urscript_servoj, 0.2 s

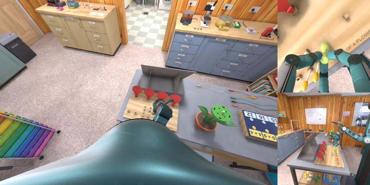R joints 30 -7 125 20 -79 151, 378 -132 101, 8 -4 -100, -100 -2 -8, 11, tips 0 -12 151, 13 8 151, -12 7 151. Torso joints 799. Base. Camera 99 2 819, 53 2 -85, 3 -100 0
servoj([0.5308, -0.1140, 2.1872, 0.3493, -1.3719, 2.6360])
rq_move(237)
set_thumb([0.000, -0.012, 0.151])
set_index([0.013, 0.008, 0.151])
set_middle([-0.012, 0.007, 0.151])
set_torso([0.799])
set_base([0.000, 0.000, 0.0000])

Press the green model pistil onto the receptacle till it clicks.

servoj([0.5307, -0.0982, 2.2234, 0.3461, -1.4215, 2.6539])
rq_move(213)
set_thumb([0.000, 0.014, 0.133])
set_index([-0.020, -0.011, 0.124])
set_middle([0.021, -0.012, 0.123])
set_base([0.000, 0.000, -0.0004])
